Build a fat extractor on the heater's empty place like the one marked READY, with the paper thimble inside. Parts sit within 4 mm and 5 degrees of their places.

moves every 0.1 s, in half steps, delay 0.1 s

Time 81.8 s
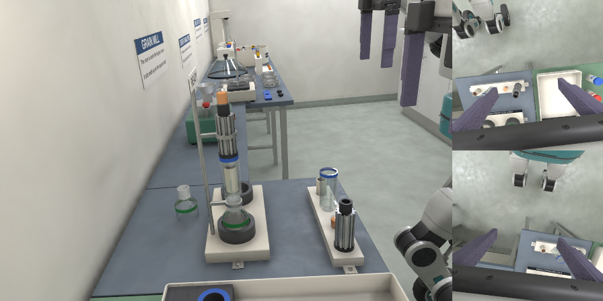C523 R591540471500600500501500400128e617485540 L575544373500600500501500400128e645491352

hold
B504500505
B513500519
B525501537
L497504496 B536502551
R497502496 B542502559
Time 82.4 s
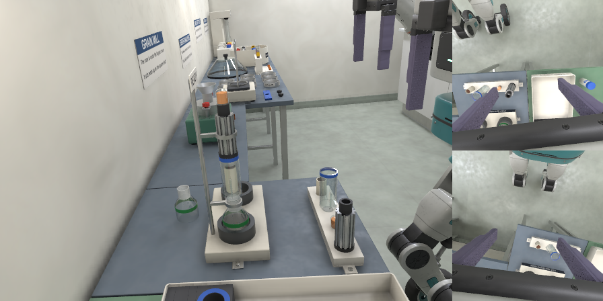C523 R584539463500600499509499400128e608485536 L575544364500600500509500400128e647491349

L501500498 B543502561
B539502557
B532502547
L500500500 B521501531
B509500513
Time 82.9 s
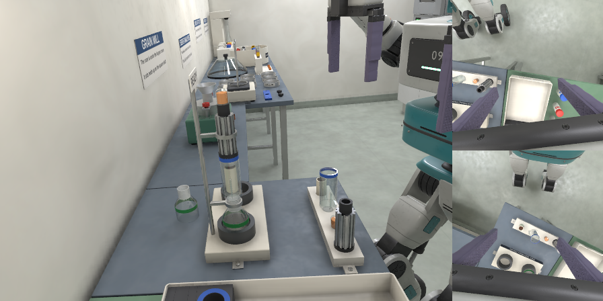C523 R566540441500600500529500404128e573485515 L577544342500600500528500404128e651491341

R502498504 L500498506
hold
L500500500
hold
hold
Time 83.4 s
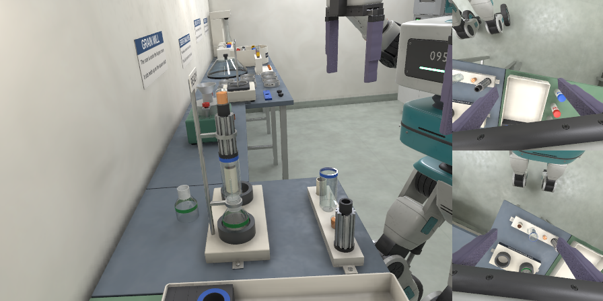C523 R565540438500600500531500405128e569485512 L578544340500600500531500405128e652491341

hold
R472516499499500504497 L505500486500492500500
R440534498498500509491 L509500471500484500500
R419548498496500510500 L510500464500480500500
R408552499495500514484e479524511 L512500462500480500500
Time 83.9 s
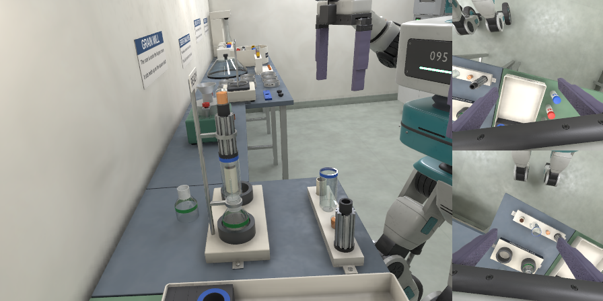C523 R556545438496600498531500405120e567487513 L579544336500600500538500408128e652491340

R403554498494500519500e482522511 L511500467500484500500
R403554498493502520492e482524511 L508500475500488500500
R402554499493502520500e482524511 L505502486498492499500
R401552498493500523492 L501500496
R401552498492500525500 L500500500500500500500
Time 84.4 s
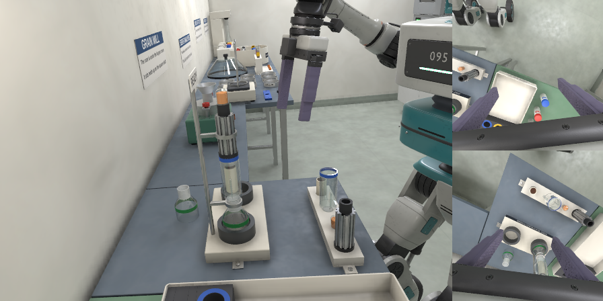C523 R529560438479597493530500405096e561494515 L581544329500600500549500413128e654493339

R401552498492500525492
R401552498493502523500
R402552497493502523492
R402552497493500523500e484530494
R402550497493500523493
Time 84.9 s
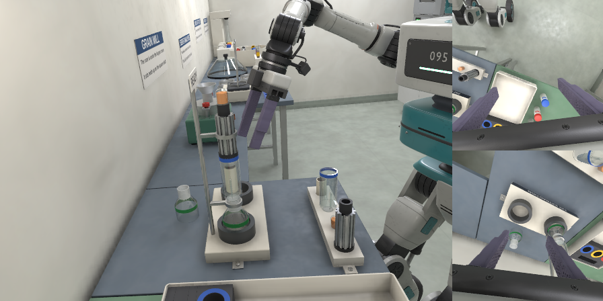C523 R501574437459590487529500404080e556504516 L581544329500600500549500413128e654493339

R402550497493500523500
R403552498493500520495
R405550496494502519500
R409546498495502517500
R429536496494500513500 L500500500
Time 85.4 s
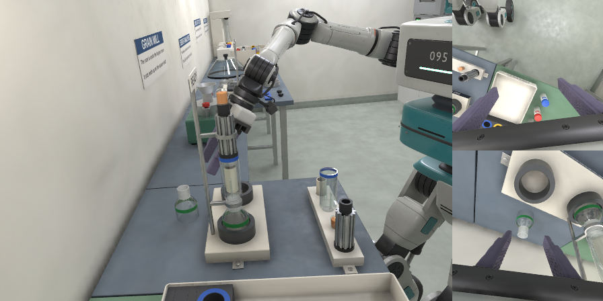C523 R475589437443580483529501404068e551515512 L581544329500600500549500413128e654493339

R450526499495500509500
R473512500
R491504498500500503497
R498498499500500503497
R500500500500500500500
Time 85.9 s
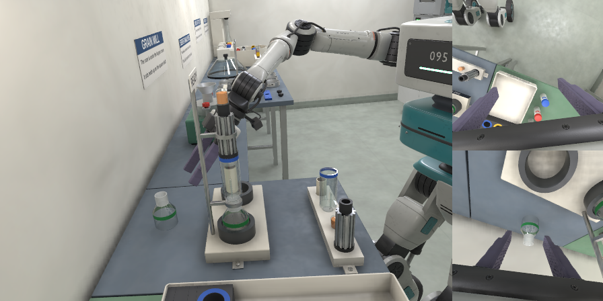C523 R465594436438576482529500404068e549523508 L581544329500600500549500413128e654493339

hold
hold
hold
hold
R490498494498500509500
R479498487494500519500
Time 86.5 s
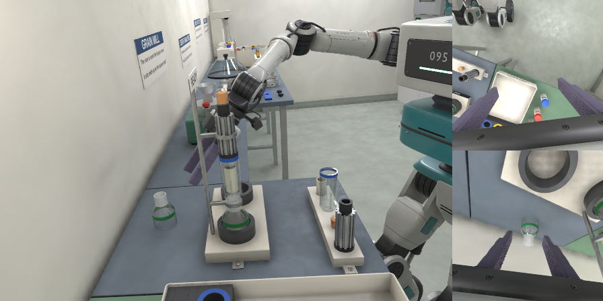C523 R465594436438576481529500404065e549523508 L581544329500600500549500413128e654493339

R473498485492500525500
R473496485492500527500e496518499
R478498486493500523500e494526500
R482500490495500517500e497518495
R490500494498500509500
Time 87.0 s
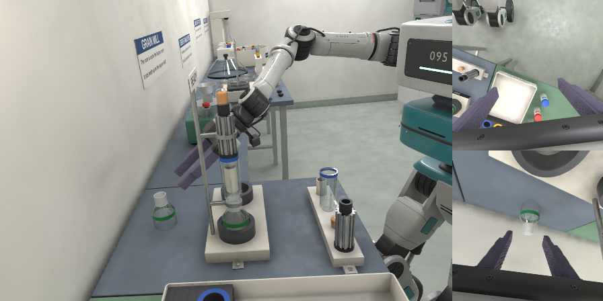C523 R458593432423560477529500404065e548526507 L581544329500600500549500413128e654492339

hold
hold
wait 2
R478516494500500500491
R455532487499500502481
R449540482
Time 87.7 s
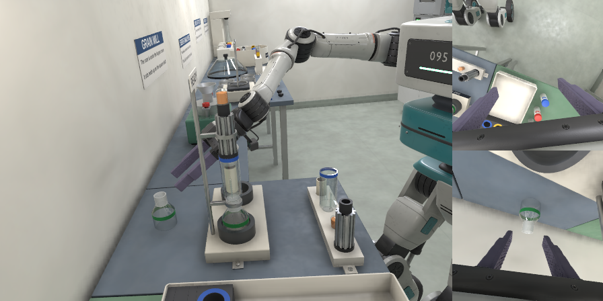C523 R456594431422558477529500404065e548529505 L581544329500600500549500413128e654493339

R452534485500500500478
R461526487
R471520491
R486512495
hold
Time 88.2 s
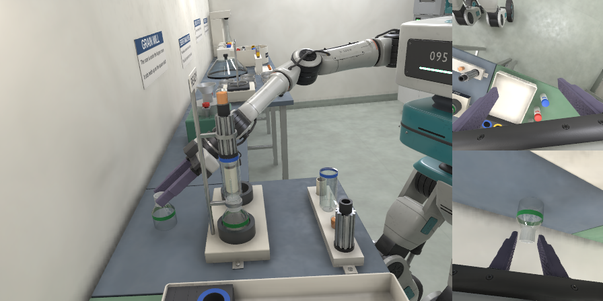C523 R444603428422558477529500404043e550543492 L581544329500600500549500413128e654493339

R498498499
R499500502500500500484
R500500500 L500500500
hold
hold
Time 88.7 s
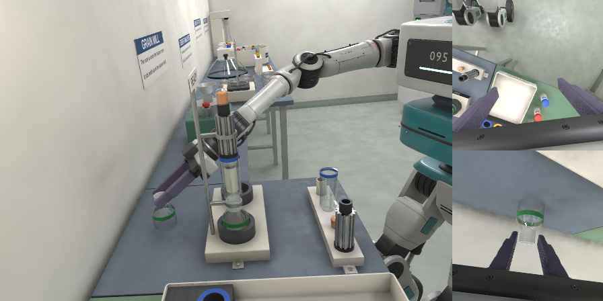C523 R443603428422557476529500404043e551544491 L581544329500600500549500413128e654493339

hold
hold
R500500500500500500496
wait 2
R502478501
R507452504
R525434508
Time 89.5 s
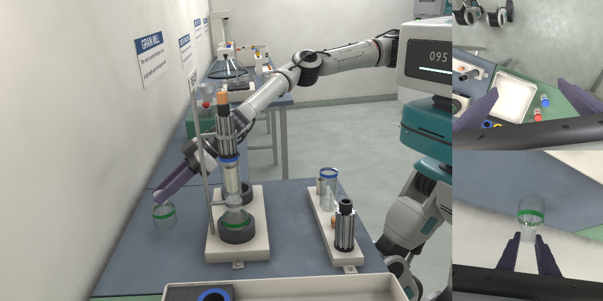C523 R444600428421557477528500404031e550542492 L581544329500600500549500413128e654493339

R546432514
R562438520
R572446523
R580454524
R585462524
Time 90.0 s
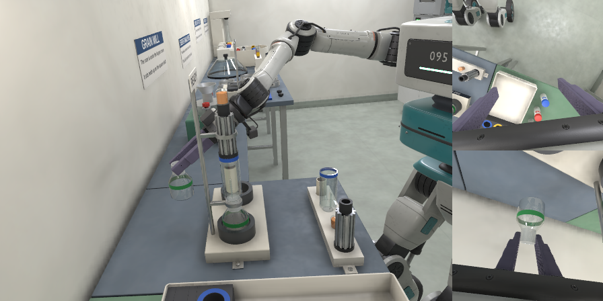C523 R459583432421557476529500404031e549523508 L581544329500600500549500413128e654493339

R588474527
R590484528
R587500525
R581512523
R562522517e504494517
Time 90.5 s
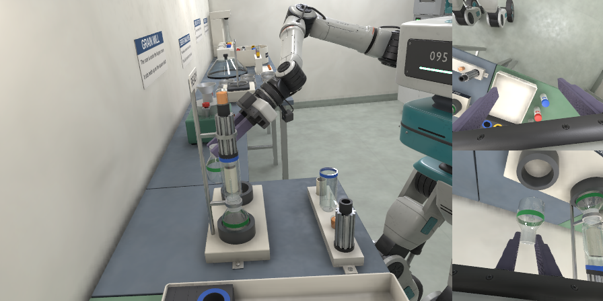C523 R484578439421557476529499404031e552512523 L581544329500600500549500413128e654493339

R540524511e502496507
R520516507
R506506502
hold
hold
R501518498
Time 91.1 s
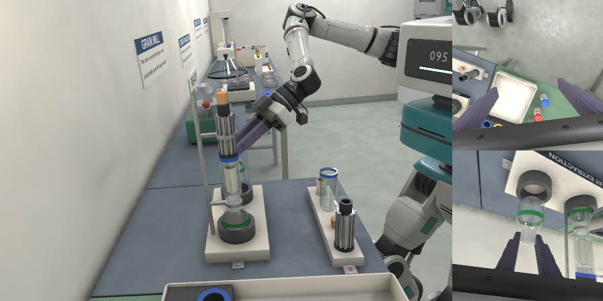C523 R491582442422557476529500404031e553512525 L581544329500600500549500413128e654492339

R501536498
R500536500
R500530500
R500526500
R500526500
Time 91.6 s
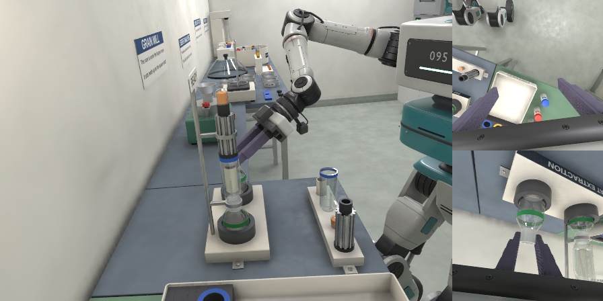C523 R491589442422557476529500404031e551516524 L581544329500600500549500413128e654492339

R500526500
R500524500
R500512500
hold
hold
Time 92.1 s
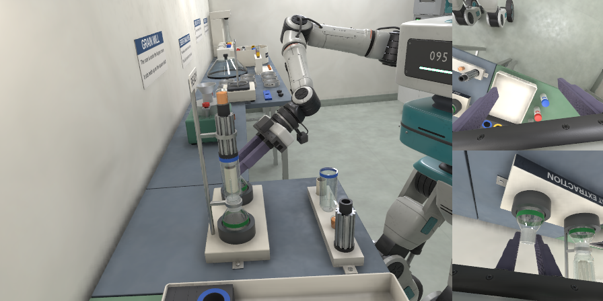C523 R491596442422557476529500404031e550520523 L581544329500600500549500413128e654492339

R500500500502500501515
hold
R500500500500500500500
hold
hold
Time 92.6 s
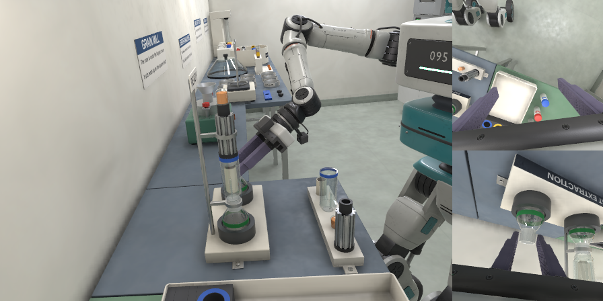C523 R491596442421557476529500404046e550520522 L581544329500600500549500413128e654492339

hold
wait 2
R523486507
R549472514500500500503
R570464511502502494500
R581462502503502487506
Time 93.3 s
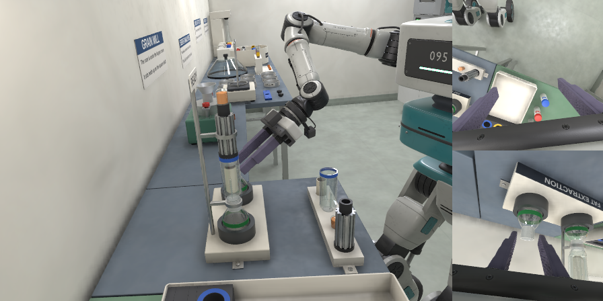C523 R499592444422558477529500404046e551518525 L581544329500600500549500413128e654492339

R587466488505502483500e516452485
R590472476507502480510
R594478465507502477500
R594484460507504474504
R593488457507504474500
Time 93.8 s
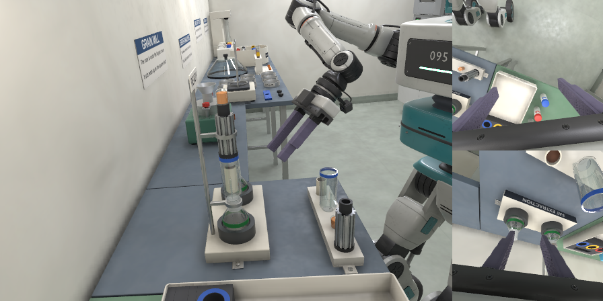C523 R524583438433572481527500404060e554506520 L581544329500600500549500413128e654492339

R593494454507502477503
R589500456506502478500
R585508460504502480500
R567514469503502487500
R545514479502502491500
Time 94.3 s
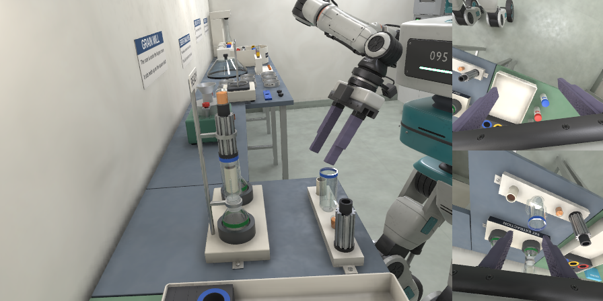C523 R548583426449585487524500403063e557503503 L581544329500600500549500413128e654492339

R524510491
R507504498
hold
hold
R490518496500498500496
R480536496500498500491
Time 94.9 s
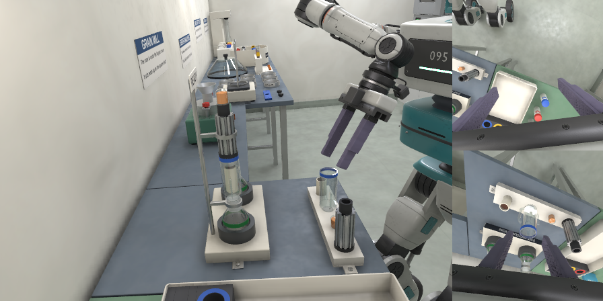C523 R553585424451586488523500403063e558504498 L581544329500600500549500413128e654492339

R477540496
R481534494500500500489e495514493
R486528495
R489522498
R493512499
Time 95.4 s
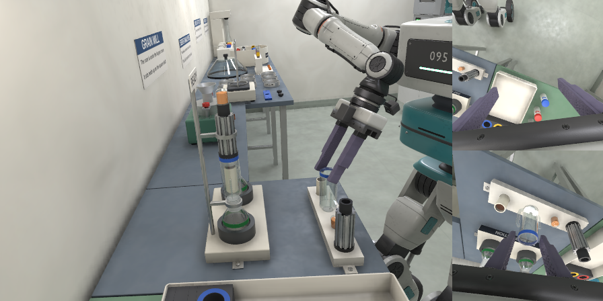C523 R548594423451587488524500403052e556508496 L581544329500600500549500413128e654493339

hold
hold
R500500500500500500484
hold
hold
hold
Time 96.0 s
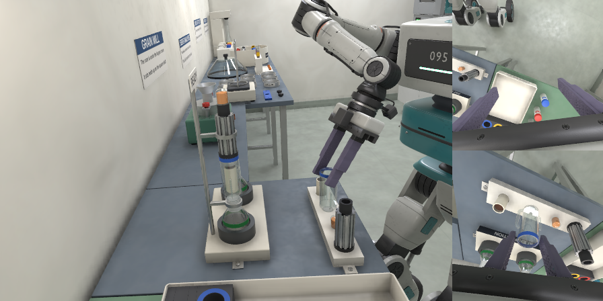C523 R547596423451587488524500403048e555509496 L581544329500600500549500413128e654492339

hold
hold
R500476500
R497450500
R485438505
R470436511
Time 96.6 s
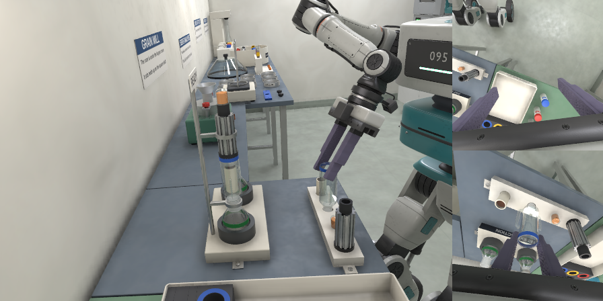C523 R546591423451587488524500403040e556507498 L581544329500600500549500413128e654492339

R449430516
R433426521
R425428525
R421434527
R418438527
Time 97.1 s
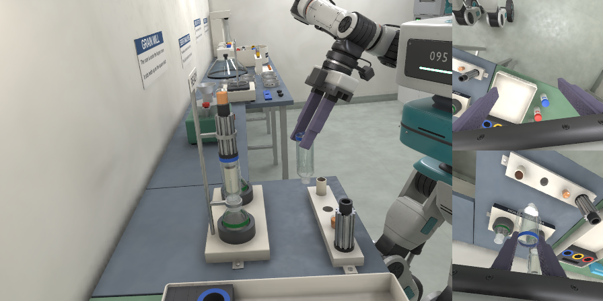C523 R532571428452587488524500403040e557502510 L581544329500600500549500413128e654493339

R415444527
R411454529
R407464530e497504516
R406480532e495510509
R410498530e492518506
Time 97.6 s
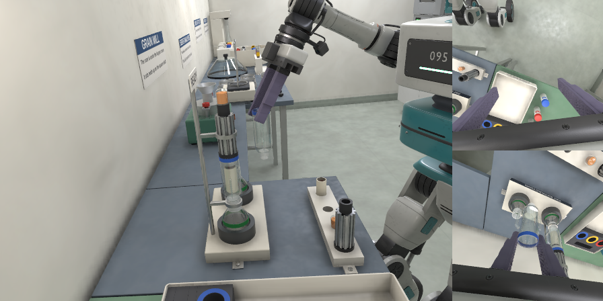C523 R507557436452587488524500403040e556502517 L581544329500600500549500413128e654492339

R429516523
R453520515
R478514507
hold
hold
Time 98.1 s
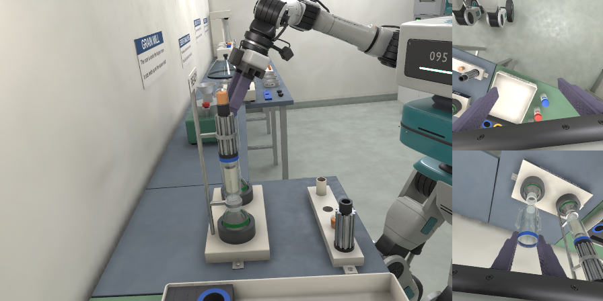C523 R490560442451587488524500403040e554507518 L581544329500600500549500413128e654493339

hold
R500500500
hold
R500510500
R500530500498500499500
R502540501
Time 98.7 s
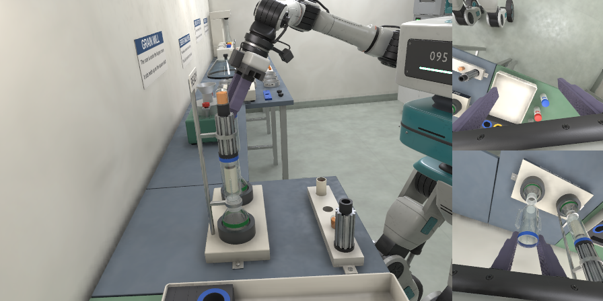C523 R490561442451586488524500403040e554507518 L581544329500600500549500413128e654493339

R500536503
R500530500
R500528500
R500520500
hold
